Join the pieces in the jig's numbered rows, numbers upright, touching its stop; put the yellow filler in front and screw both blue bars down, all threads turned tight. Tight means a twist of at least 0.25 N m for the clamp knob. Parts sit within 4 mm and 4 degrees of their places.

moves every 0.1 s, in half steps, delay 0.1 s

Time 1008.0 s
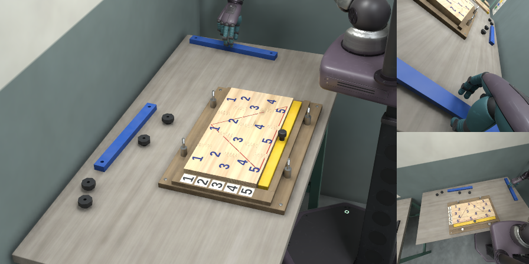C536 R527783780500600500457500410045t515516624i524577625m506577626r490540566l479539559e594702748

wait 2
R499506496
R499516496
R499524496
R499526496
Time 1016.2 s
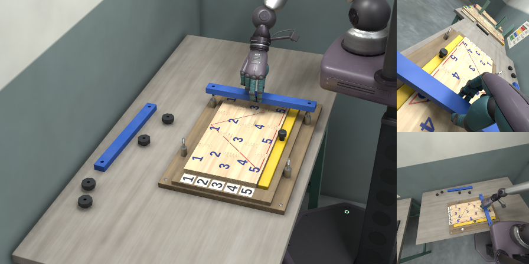C536 R542769661501600497469498405028t517524625i522568627m503567626r490540566l479539559e593658734

hold
R502506498
R502514498
R502524498
R502528500
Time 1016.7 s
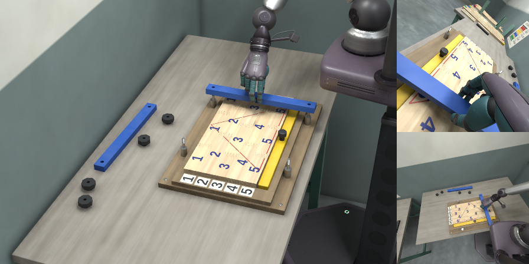C536 R542770661501600497469498405028t517524625i522568627m503567626r490540566l479539559e592658734

R502528500
R502524500
R502516498
hold
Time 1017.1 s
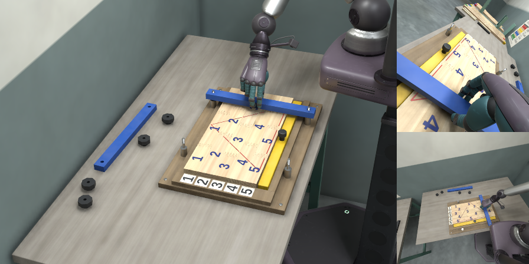C536 R542775662501600497469498405028t517524625i522568627m503567626r490540566l479539559e589662735

hold
hold
Rt498503499i500492498m500499499
R502496500t499501500i500497500
Rt500499500i500501500m500501500
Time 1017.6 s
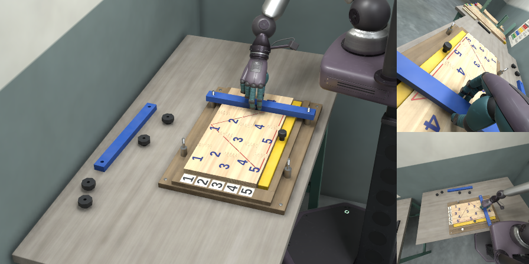C536 R542776661501600497469498405029t517523625i522568627m503567626r490540566l479539559e589663735

R502496500500498500500t500498500i499504500m500503500
Rt500497499i499505499m499505500
R502496500t499491499i500511499m501510500
R502484500t499495499i501508499m502507499
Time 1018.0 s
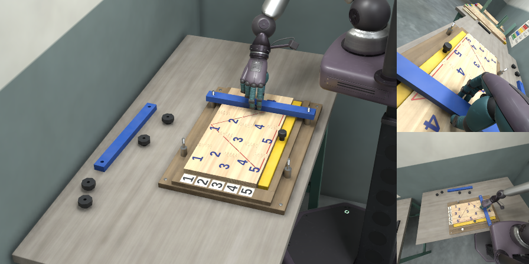C536 R542776661501600497470498405036t517520625i521571627m503571626r490540566l479539559e589662735

R500468500500502500500t499498499i502504499m503503499
R492452497500506500500t499502499i502499499
R477444492500512500500t499501500
R445456487500526500500
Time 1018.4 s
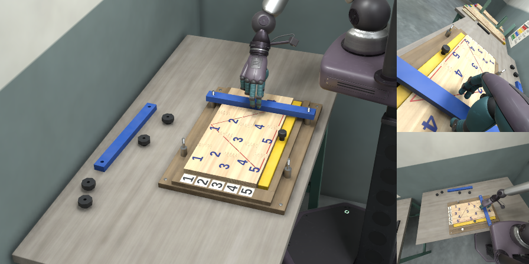C536 R541771661501600497468498405046t515516624i524577625m506577625r490540566l479539559e592658734

R414472482500540500500t500501500
R386488477500552500500t500501500
R373496473502558500500
R365498472502562500500
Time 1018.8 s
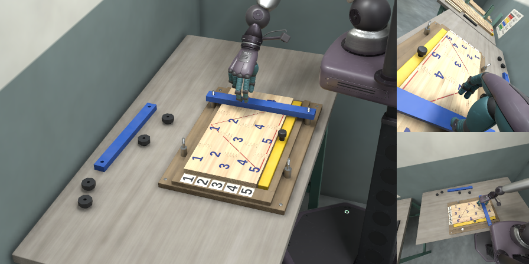C536 R527766659501600497449498414045t515517624i524577625m506577625r490540566l479539559e583653725

R363498470502564502500
R363498472502566502500
R363498472502566502500
R360498473504566503500
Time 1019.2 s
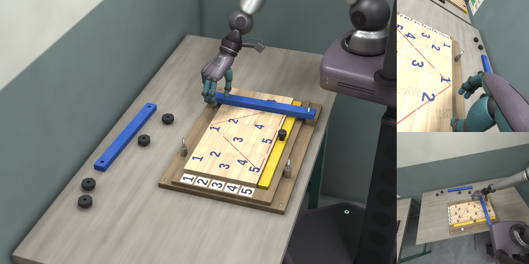C536 R508767655501600497425499434045t515517624i524577625m506577625r490540566l479539559e571648712

R360496473504564503500
R361496471504564501500
R360496473502564500500
R360496473502566500500
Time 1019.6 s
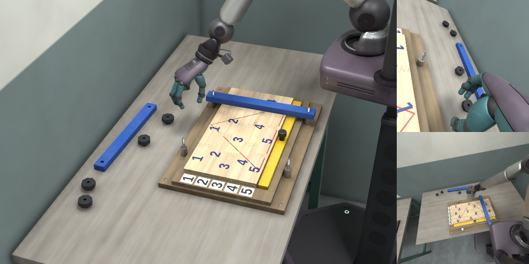C536 R485767650501600498406500465045t515517624i524577625m506577625r490540566l479539559e558644685

R360496473502566502500
R360494473504566503500
R361494471504564503500
R365508470504560503500
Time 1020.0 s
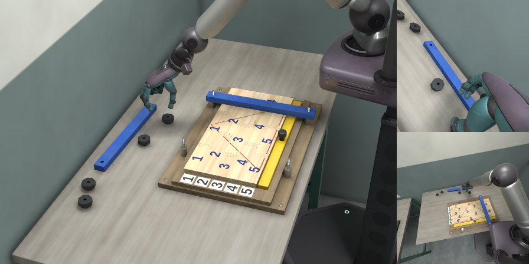C536 R462768646501600498400501501045t515517624i524577625m506577625r490540566l479539559e550651649

R380528468504554503500
R409560475504542503500
R440584482504530501500
R471586493
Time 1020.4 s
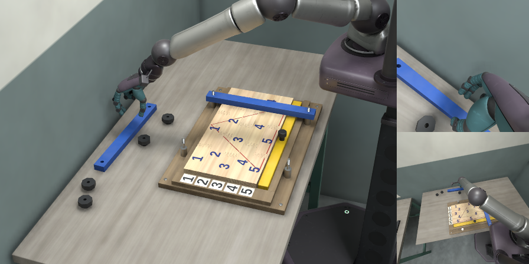C536 R442771641500600499405501532045t515517624i524577625m506577625r490540566l479539559e546677624

R488568498502508500500
R500540502
hold
hold
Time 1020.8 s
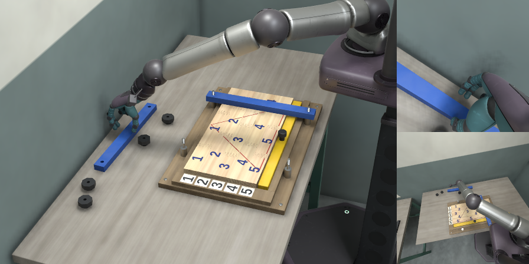C536 R437783640501600500408500539045t515517624i524577625m506577625r490540566l479539559e543692622

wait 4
R504498503
hold
hold
hold
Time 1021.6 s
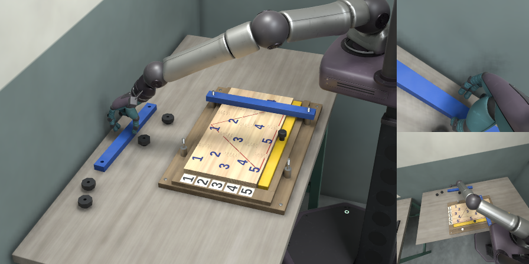C536 R438784641500600500408500539045t515517624i524577625m506577625r490540566l479539559e543693622

R504506503
R504514503
R504522503
R504522501
R502516500
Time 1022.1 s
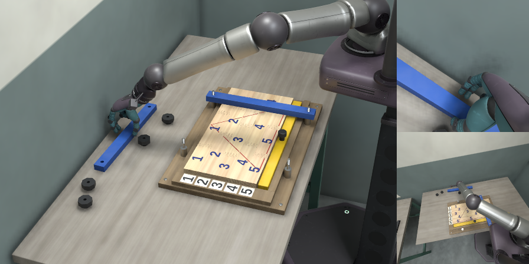C536 R438786641500600500408500539045t515517624i524577625m506577625r490540566l479539559e543694622

hold
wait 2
R504498501
hold
Rt501510500i498492501m498489500
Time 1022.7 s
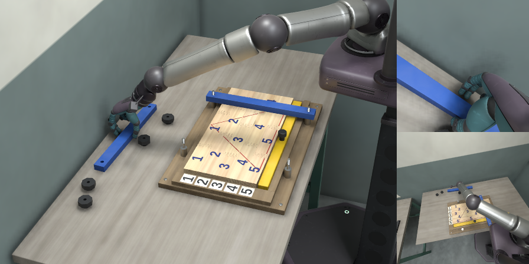C536 R438788641500600500408500539045t515517624i524577625m506577625r490540566l479539559e543696623

hold
Rt501509500i498490500
Rt501512499i499492499
Rt502515499i499491499m500494499
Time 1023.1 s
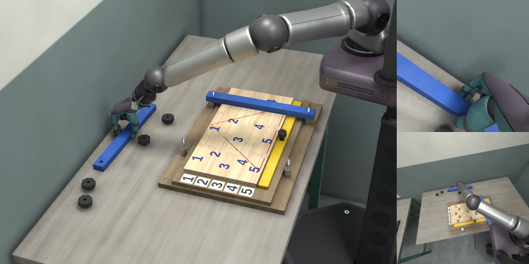C536 R438788641500600500408500539031t516523625i522569626m504569626r490540566l479539559e543696623

Rt502518498i499487498m500492498
Rt502521496m500490497
Rt502521494m500488495
Rt501518495m500486494
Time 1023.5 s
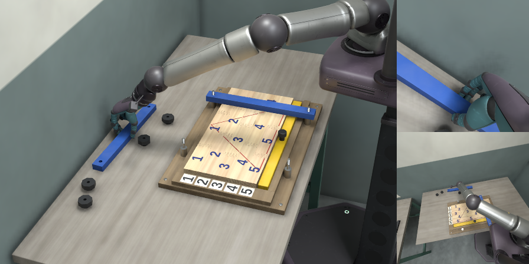C536 R438788641500600500408500539029t516525626i521568627m504568626r490540566l479539559e543695623

Rt501516495
hold
hold
hold
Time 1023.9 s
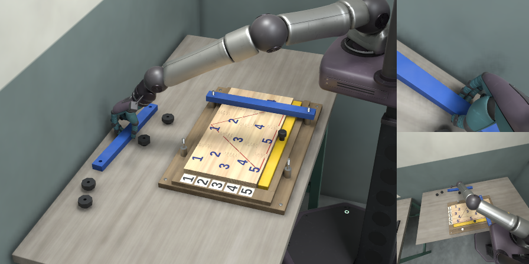C536 R438788641500600500408500539029t516522625i521566627m503566625r490540566l479539559e543695623

R504482501
R502464500
R502428500e509460491
R502394500e516438490
R508368499500498502500e522418489
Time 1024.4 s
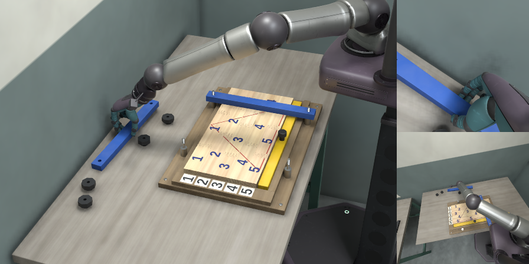C536 R438784641500600500408500539029t517522625i521566627m503565625r490540566l479539559e543693622

R517360493500492500500
R542372480500478500500
R568396468500462500500
R597432451498446500500
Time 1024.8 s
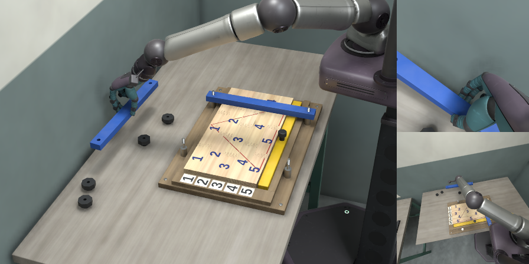C536 R440764640500600500406500535029t517522625i521566627m503565625r490540566l479539559e548677621

R617464440500436500500
R628484434500428498500
R633494430500426500500
R633494430500424500500
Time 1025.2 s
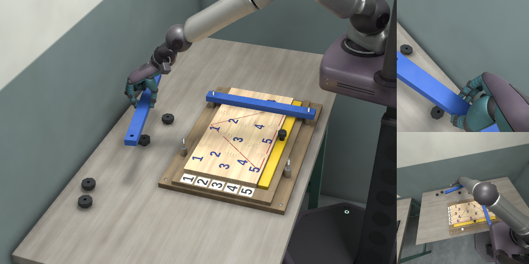C536 R456756631500600500400500504029t517522625i521566627m503565625r490540566l479539559e557653629

R633494430500424500500
R633494430500422500500
R631494430500424500500
R631494430498424500500
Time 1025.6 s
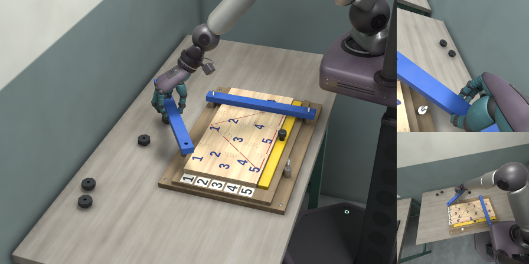C536 R478756620500600501407500463029t517522625i521566627m503565625r490540566l479539559e561640650

R631494432498424500500
R633496432498424498500
R630496434498426498500
R621498439498432498500
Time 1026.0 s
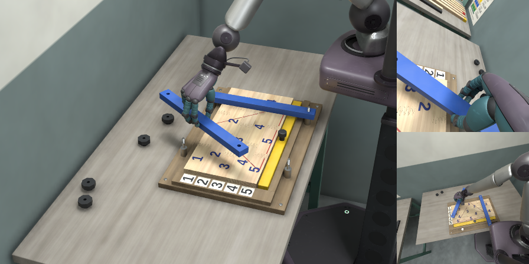C536 R498755609499600501431500428029t517522625i521566627m503565625r490540566l479539559e562637667

R606502446498440498500
R577518462498456498500
R550536478498472498500
R526548490500486500500
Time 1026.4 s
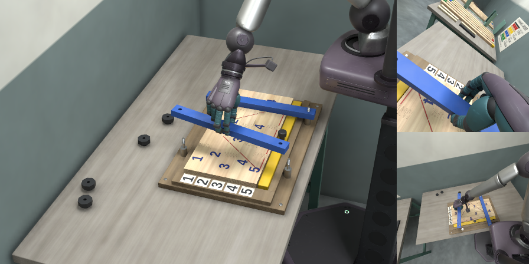C536 R517757599500600500462500407029t517522625i521566627m503565625r490540566l479539559e559641675

R511548496
R506532499500498500500
hold
hold
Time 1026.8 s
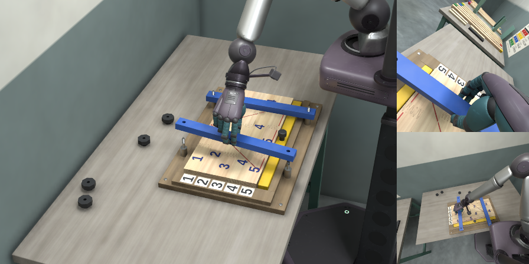C536 R519764598500600500466500406029t517522625i521566627m503565625r490540566l479539559e555645675

hold
hold
R503504496497494495500
R501508494495488491500e481524507
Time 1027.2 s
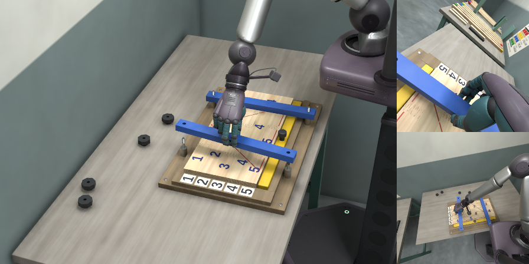C536 R519764598500600500466500406029t517522625i521566627m503565625r490540566l479539559e554646675

R501508494495488491500e481524507
R503504496
R504504499
R504506501
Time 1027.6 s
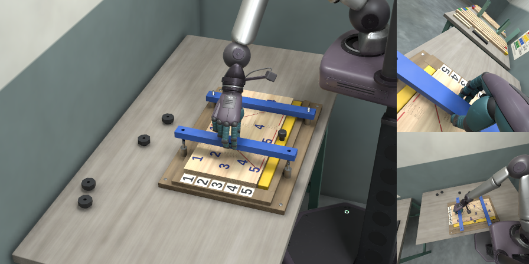C536 R519766597504600498471500404029t517522625i521566627m503565625r490540566l479539559e552649677

R502510500
R502512500
R502512500
R502510500
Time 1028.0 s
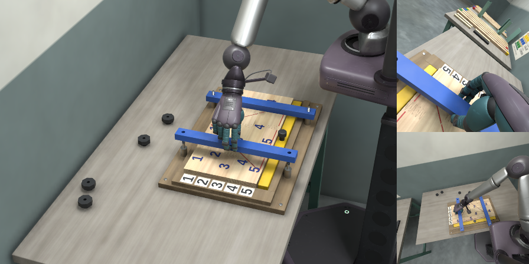C536 R519768597504600498471500404029t517522625i521566627m503565625r490540566l479539559e551650677

hold
hold
R504498501
hold
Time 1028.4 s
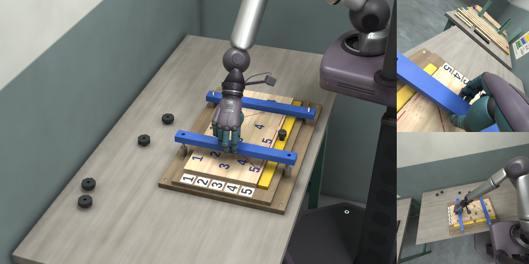C536 R519769597504600498471500404029t517522625i521566627m503565625r490540566l479539559e550652677

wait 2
R502504500
R502512500
R502522500
R504528501500498500500
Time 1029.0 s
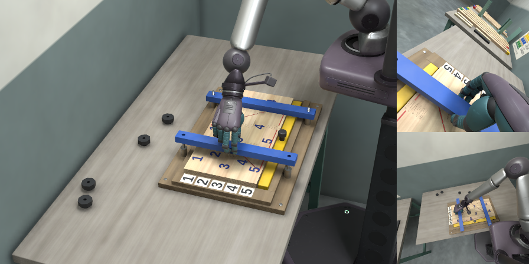C536 R519770597504600498471500404029t517522625i521566627m503565625r490540566l479539559e549652677

R504528501
R504524501
R504516501
hold
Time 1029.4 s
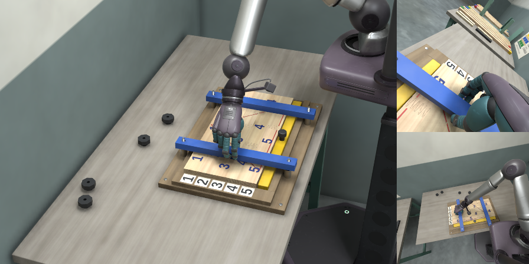C536 R519775597505600498472500404029t517522625i521566627m503565625r490540566l479539559e546657677

hold
hold
R502498502t498505499i500492498m501501500
R502496502t499502499i500497499
Rt500499500i500501500m500501500
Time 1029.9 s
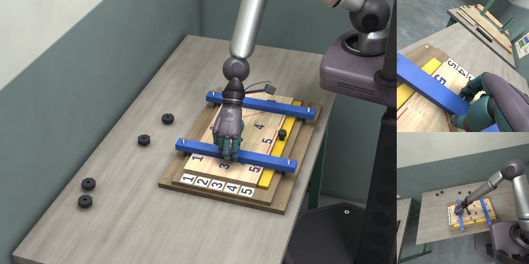C536 R519776597504600498472500404031t517520625i521566627m504566625r490540566l479539559e546657677

Rt500498500i499503500m499502500
Rt500496500i499505500m499504500
R502494500t499490499i500515499m500512500
R502484500t499495499i502511499m502510500
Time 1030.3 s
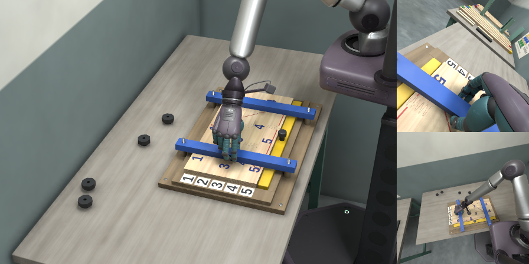C536 R519776597504600498472500404038t517517625i520571627m503570625r490540566l479539559e546657677

R502468500i503506499m503507500
R499452508t499502500i502500499
R489442520
R469452544m501500500
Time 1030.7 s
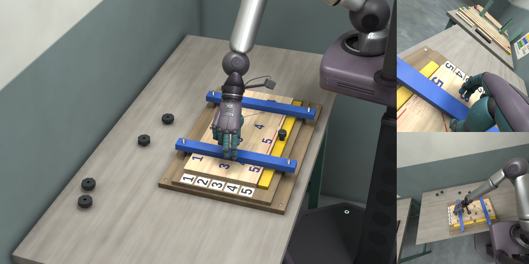C536 R519771598504600498472500404050t515514625i523579625m505579625r490540566l479539559e548654677

R451470567502500502500i501500500
R433488588502498502500
R423496601
R418498608500498502500
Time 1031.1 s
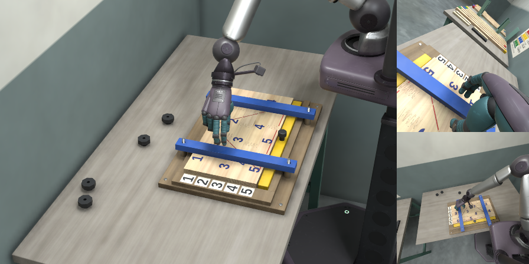C536 R510766608503600499473500404050t515514625i524579625m506579625r490540566l479539559e552651683

R415498610
R417498612502498502500e500528549
R417498610502498502500e498530540
R417498610502498502500e496532536
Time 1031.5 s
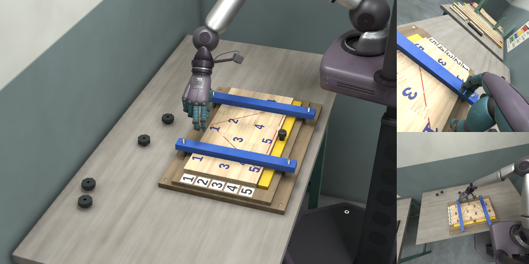C536 R496766626503600499474500403050t515514625i524579625m506579625r490540566l479539559e552656693

R417498610502498502500e492540535
R415498610e489544531
R417502610502498502500e485550528
R420518605e478562521
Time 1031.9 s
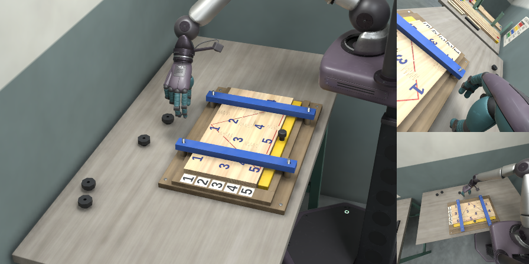C536 R482766643502600500475500403050t515514625i524579625m506579625r490540566l479539559e551662699

R430536596499498504500e474574520
R445564574
R463580551
R481578527
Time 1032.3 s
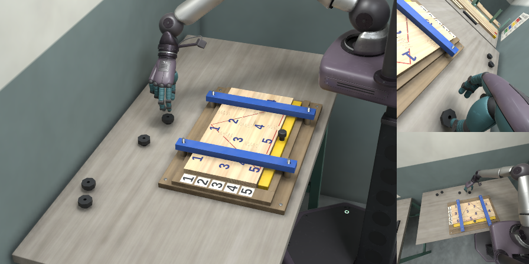C536 R471773658500600499476499403050t515514625i524579625m506579625r490540566l479539559e547672703

R494562513502500500500
R499536504
R502518502
hold
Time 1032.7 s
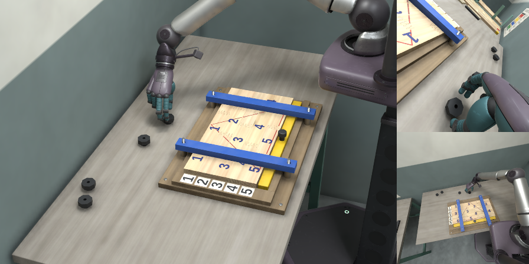C536 R469783660500600500476500403050t515514625i524579625m506579625r490540566l479539559e544682703

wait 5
R502496498
hold
hold
hold
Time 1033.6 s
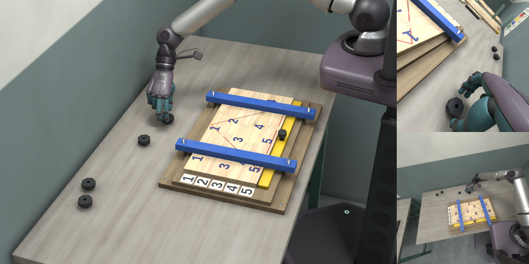C536 R469783660500600500476500403050t515514625i524579625m506579625r490540566l479539559e544682703

hold
R502506500
R504516501
R504524501
R504524503
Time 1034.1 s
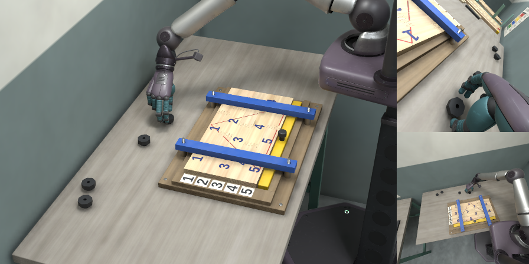C536 R469785660500600500476500403050t515514625i524579625m506579625r490540566l479539559e544683703

R502516502
hold
hold
hold
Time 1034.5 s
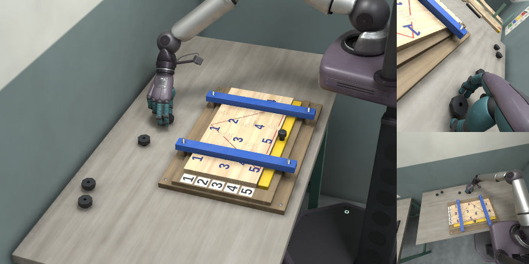C536 R469788660500600500476500403050t515514625i524579625m506579625r490540566l479539559e543686703

hold
Rt500505500i500495500m500495500
hold
Rt500505500i500495500m500495500
Rt500505500i500495500m500495500
Rt500505500i500495500m500495500
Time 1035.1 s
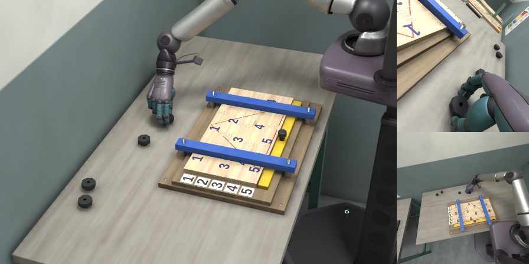C536 R469788660500600500476500403040t515519625i524574625m506574625r490540566l479539559e543686703

Rt500505500i500495500m500495500
Rt500500499i499500500m500495500
Rt500506498i499498499m500498499
Rt501517496i499493499m500495498r500501498l500500498
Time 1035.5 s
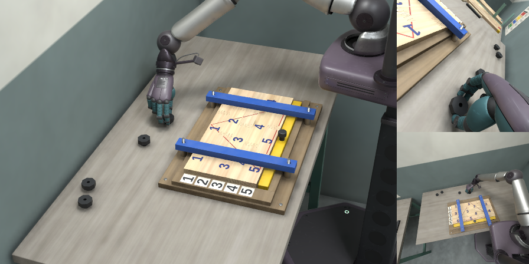C536 R469788660500600500476500403034t515521625i524571626m506569626r490540566l479539559e543686703

Rt502525494i499489498m500492497r500500497
R502490500t502522494m500491496r500500497l501500497
R502476500t503522494i499487497m499489496r500500497
R502450500r500500497l501501498
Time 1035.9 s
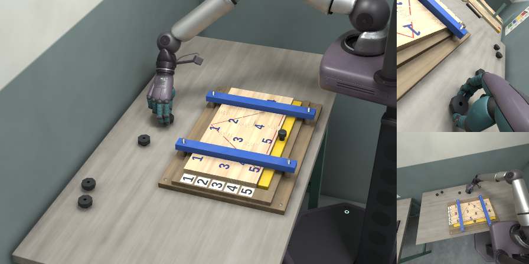C536 R469787660500600500476500403030t515525624i524571626m506569625r490540563l479539557e543686703

R504422501t503523493i498486496r500500497l500500498
R506394501r500500497l500500498
R513376504500496500500t503524493l500500498
R531376511500490500500i498486496r500501498l500501498
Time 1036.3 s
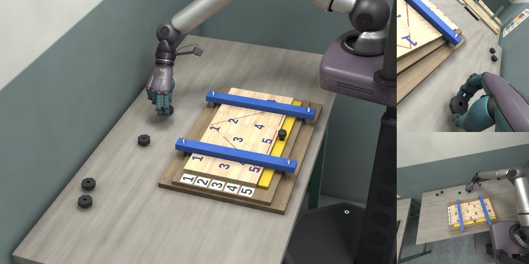C536 R469777660500600500476500403029t515525624i524570625m505567625r490540560l479540554e545678703

R555392521500482500500t503525492r500501498l500501498
R584422532500474500500
R607452542500466500500
R622476548500462500500i498485496r499501499l500501499
